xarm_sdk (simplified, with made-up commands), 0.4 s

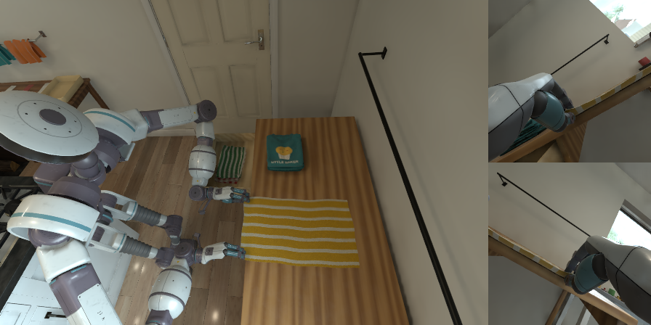R 597 -140 793, 82 1 -57, 57 0 82, 0, tips 22 53 151, 30 70 153, 6 68 152. L 598 129 794, 84 0 -55, -55 0 -84, 0, tips 22 -52 151, 29 -70 154, 7 -67 152. Base. Camera 764 -411 1886, -14 57 -81, 99 8 -12
right.set_servo_cartesian([596.8, -140.3, 793.3, 124.5, -0.3, 90.3])
right.set_gripper_position(0)
right.move_thumb(22.3, 52.9, 150.8)
right.move_index(29.9, 69.9, 153.0)
right.move_middle(6.3, 67.7, 152.1)
left.set_servo_cartesian([597.7, 129.2, 794.4, -123.2, 0.1, -89.8])
left.set_gripper_position(0)
left.move_thumb(22.1, -52.1, 150.8)
left.move_index(29.4, -70.3, 153.9)
left.move_middle(6.5, -66.8, 151.8)
base.move(0.0, 0.0, 0.0)

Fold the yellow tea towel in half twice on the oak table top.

right.set_servo_cartesian([596.8, -140.3, 795.6, 125.2, -0.4, 90.3])
right.move_thumb(22.9, 63.5, 146.5)
right.move_index(29.5, 61.7, 149.8)
right.move_middle(5.7, 66.6, 151.3)
left.set_servo_cartesian([597.8, 129.2, 796.5, -124.3, -0.1, -89.8])
left.move_thumb(23.2, -63.0, 146.9)
left.move_index(29.6, -60.0, 150.2)
left.move_middle(6.6, -66.3, 152.1)
